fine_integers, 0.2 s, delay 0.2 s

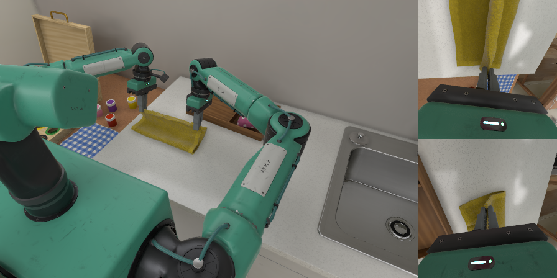R 596 49 74, -29 2 -96, -96 -2 29, 5. L 595 290 75, -28 1 -96, -96 6 28, 4. Base. Camera -50 -343 757, 62 33 -71, 45 -89 -3
59559,4851,7360,20925,-20540,-3246,537,59545,29027,7456,20074,-21305,-3036,379,0,0,0

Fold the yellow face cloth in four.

62117,4670,3229,20587,-20195,-3925,698,62024,28897,3206,19734,-20926,-3684,80,-11,-12,0
